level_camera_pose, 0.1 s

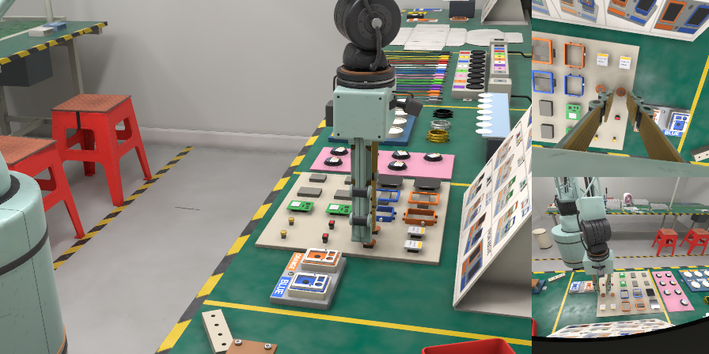R 143 520 1083, 0 100 0, -29 0 -96, 34. Camera 1371, -1 37 93, 100 4 0
R536630521500600500471500404034

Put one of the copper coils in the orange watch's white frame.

R536632521
